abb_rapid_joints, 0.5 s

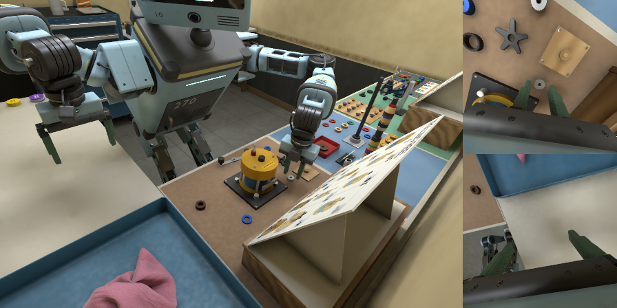R joints 68 128 -22 131 124 -82 20, 295 -439 211, 0 0 -100, 0 -100 0, 110. L joints 129 22 -101 89 -85 81 -8, 550 80 34, 0 0 -100, 97 26 0, 34. Torso joints 291. Base. Camera 862 -513 577, -57 55 -61, 66 75 6
T_ROB_R: MoveAbsJ [67.9,127.7,-22.2,130.9,124.2,-82.2,20.3], vmax, fine, tool0;
T_ROB_R: g_MoveTo 110.0;
T_ROB_L: MoveAbsJ [129.0,21.7,-100.7,89.2,-85.4,81.1,-8.0], vmax, fine, tool0;
T_ROB_L: g_MoveTo 34.0;
Set_torso [291.3];
Set_base [0.0,0.0,0.0];

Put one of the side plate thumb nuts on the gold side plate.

T_ROB_L: MoveAbsJ [127.4,21.4,-101.4,88.8,-86.8,79.7,-8.0], vmax, fine, tool0;
Set_base [0.0,0.2,0.0];
